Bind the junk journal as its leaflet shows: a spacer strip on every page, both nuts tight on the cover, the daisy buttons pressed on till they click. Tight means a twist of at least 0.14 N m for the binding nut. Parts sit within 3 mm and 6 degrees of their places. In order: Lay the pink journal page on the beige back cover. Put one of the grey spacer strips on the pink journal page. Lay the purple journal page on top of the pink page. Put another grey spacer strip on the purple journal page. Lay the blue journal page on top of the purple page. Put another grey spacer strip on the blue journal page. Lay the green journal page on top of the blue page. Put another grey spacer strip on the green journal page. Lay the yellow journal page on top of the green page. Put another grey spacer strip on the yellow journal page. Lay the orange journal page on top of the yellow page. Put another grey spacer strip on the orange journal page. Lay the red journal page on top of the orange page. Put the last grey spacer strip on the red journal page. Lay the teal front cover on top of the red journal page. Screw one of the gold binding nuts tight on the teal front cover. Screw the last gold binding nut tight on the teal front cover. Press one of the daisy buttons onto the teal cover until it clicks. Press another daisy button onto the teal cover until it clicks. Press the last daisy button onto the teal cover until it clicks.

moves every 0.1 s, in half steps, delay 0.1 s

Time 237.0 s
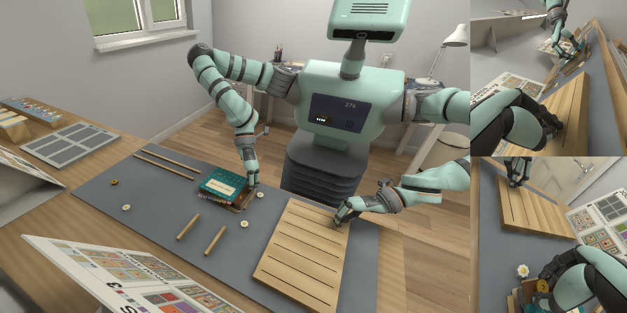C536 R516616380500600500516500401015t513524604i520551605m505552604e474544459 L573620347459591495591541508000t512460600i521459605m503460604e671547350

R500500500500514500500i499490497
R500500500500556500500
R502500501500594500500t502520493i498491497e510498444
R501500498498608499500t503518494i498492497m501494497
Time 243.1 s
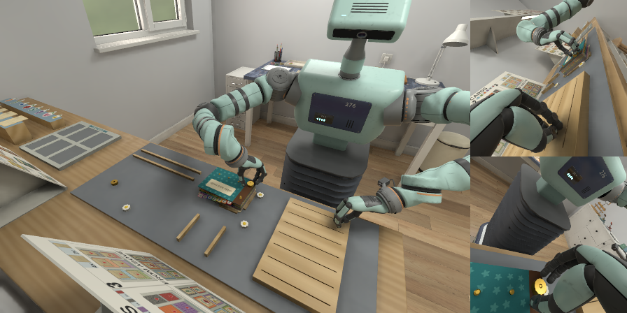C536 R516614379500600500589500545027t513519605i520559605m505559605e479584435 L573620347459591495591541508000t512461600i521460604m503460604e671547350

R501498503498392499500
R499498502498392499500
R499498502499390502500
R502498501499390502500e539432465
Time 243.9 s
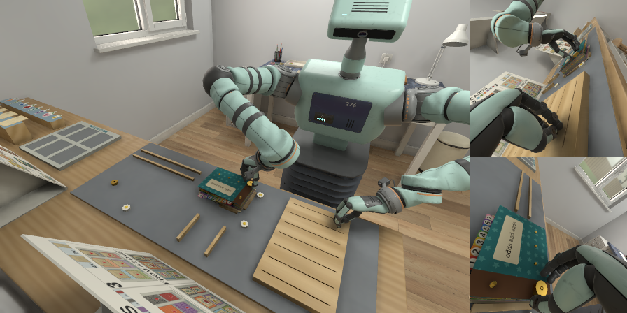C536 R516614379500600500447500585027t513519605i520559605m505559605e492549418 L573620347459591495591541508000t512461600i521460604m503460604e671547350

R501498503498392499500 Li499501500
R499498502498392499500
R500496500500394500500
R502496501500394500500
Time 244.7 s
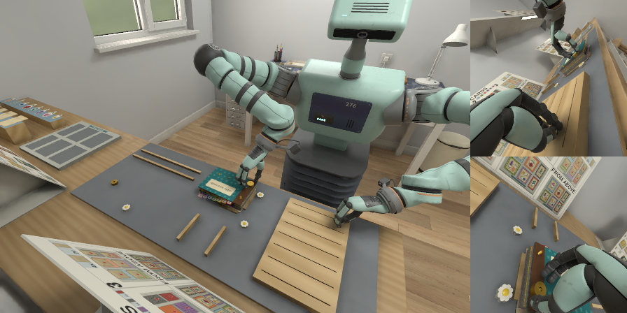C536 R516614379500600501415500448027t513519605i520559605m505559605e482540437 L573620347459591495591541508000t512461600i521460604m503460604e671547350

R497500501499406497500
R497506501498448499500 Lt496504502
R497510501499486497500
R500506500
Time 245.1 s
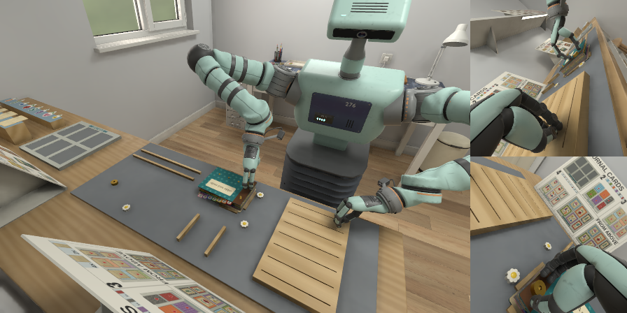C536 R516615380499600500473500404027t513519605i520559605m505559605e475543453 L573620347459591495591541508000t512461600i521460604m503460604e671547350

hold
R500502500500502500500 Lt497505501
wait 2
R499502502
R499502504498504499500i501500500
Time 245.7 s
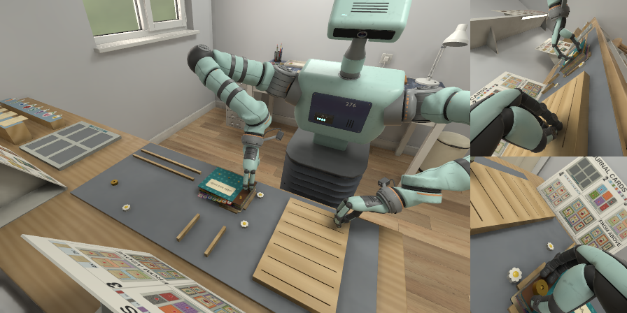C536 R516616379500600500473500404027t512519604i520559605m505559605e475544453 L573620347459591495591541508000t512461600i521460604m503460604e671547350

Rt501500500
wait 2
R498502499t501505500i499495500m500495500
Rt500509500i499490500m500490500
Rt501507499i499497500m500498500
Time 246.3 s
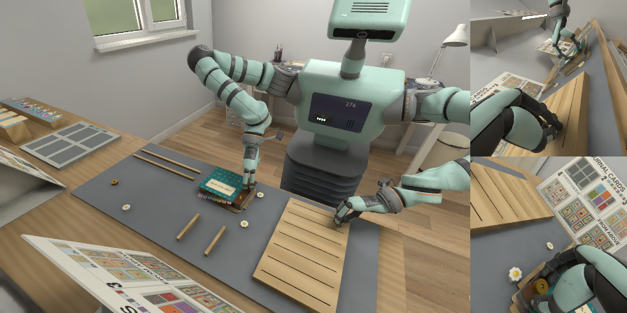C536 R516616380500600499472500404026t512520604i521559605m505559605e475544453 L573620347459591495591541508000t512461600i521460604m503460604e671547350

Rt502518495i499493498m500494498
R498504499t503523491i499491496m500492496
hold
R498502499500528500500i499490497
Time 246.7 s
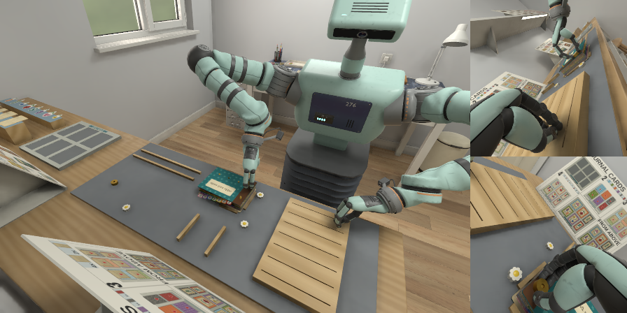C536 R516616380500600500473500404014t512526604i520553605m505552604e475544453 L573620347459591495591541508000t512461600i521460604m503460604e671547350

R498502499502574501500
R499502497501606498500t503520493e539488402
R501502498500616500500
R500502500501618503500
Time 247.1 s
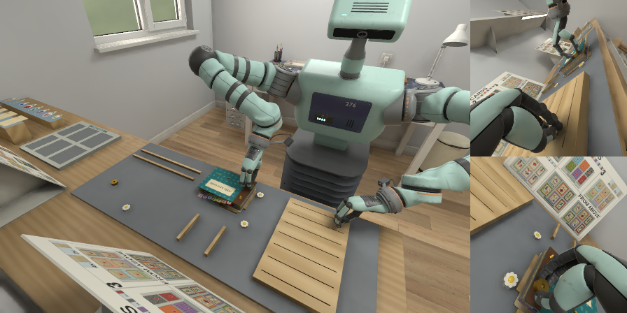C536 R516616380501600500433501426013t511526604i521551604m505552604e478542442 L573620347459591495591541508000t512461600i521460604m503460604e671547350

R499502502501620503500t507521492i498493497
R499502502500618500500
R499502502500618500500
R499502502502618501500
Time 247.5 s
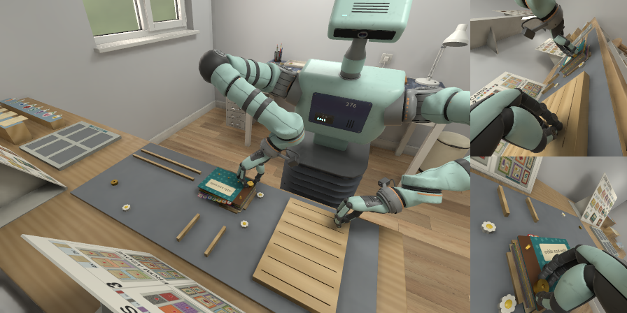C536 R516616380501600499400501504012t509526604i521551604m505552604e489543424 L573620347459591495591541508000t512461600i521460604m503460604e671547350

R502502501502618501500e515544467
R502500501500618500500t508520492m499491496
R500502500500618500500
R499502502502590501500t509519493i497491497
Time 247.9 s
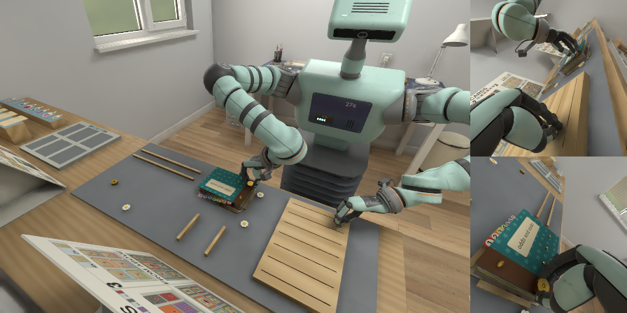C536 R516616380500600499439501579012t510527603i521552604m505553604e491550418 L573620347459591495591541508000t512461600i521460604m503460604e671547350

R501500503502544501500
R501500503500514500500
hold
hold
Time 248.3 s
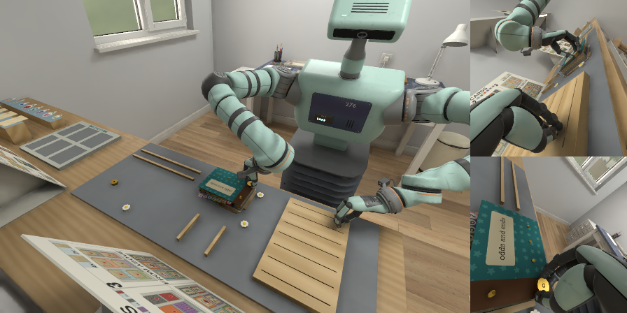C536 R516616380500600500475500597013t510527603i520552604m504552604e490555418 L573620347459591495591541508000t512461600i521460604m503460604e671547350

R502502501501542498500e490534505
R502502501501574498500
R499502502501554498500
hold
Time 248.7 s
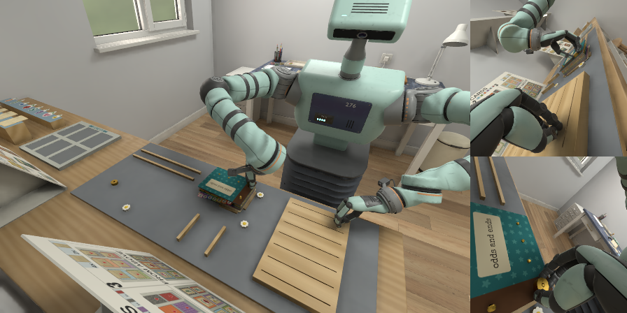C536 R516616379500600500501500600013t512527604i520553604m504552604e488561420 L573620347459591495591541508000t512461600i521460604m503460604e671547350

R502502501502506501500
hold
hold
R502502501500540500500
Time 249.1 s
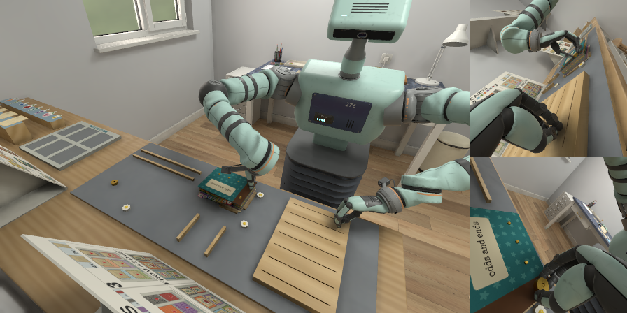C536 R516616379500600500510500600013t511527604i520553605m504552604e487562420 L573620347459591495591541508000t512461600i521460604m503460604e671547350

R502502501500574500500
R497502501501556498500
hold
R499502502500506500500t510519493i498488497m501495498
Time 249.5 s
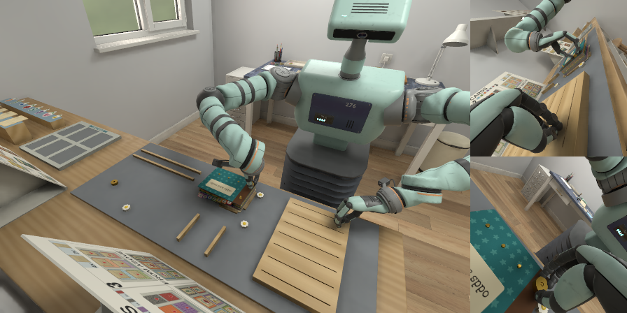C536 R517616379500600500540500592011t510528603i520554605m504550603e484569424 L573620347459591495591541508000t512462600i521460604m503460604e671547350

hold
hold
R497502501500540500500
R495502502500574500500
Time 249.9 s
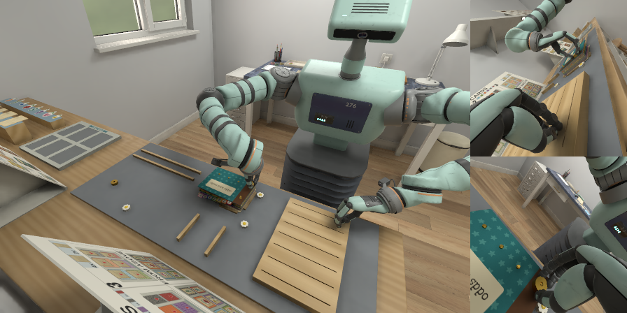C536 R517616379500600500543500590011t511528603i521553605m505550603e484570424 L573620347459591495591541508000t512462600i521460604m503460604e671547350

R494502504501556498500
hold
Rt511518493i497486495m499494497
hold
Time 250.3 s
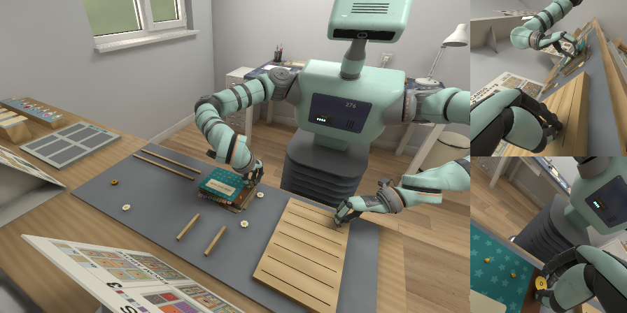C536 R516616379500600500571500570011t511529603i521554605m505550603e481578429 L573620347459591495591541508000t512462600i521460604m503460604e671547350

Rt508514495i497489496m500495498
Rt502505499i499496499m501499500
Rt499500500i500501500m501501500
Rt500499500i501502500m500502500
Rt500499500i500502500m500502500
R499502502t501498500i500503500m500502500
Rt501494500i500506500m500505500
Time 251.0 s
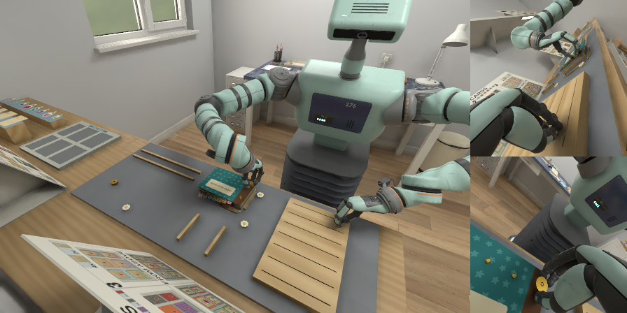C536 R516616379500600499572500570015t510527604i521555605m505553604e481578430 L573620347459591495591541508000t511462600i521460604m503460604e671547350

Rt502492500m500507501
Rt503491501i500506501
Rt503492501i499505501m500503501
Rt503493501i499505501m500500501
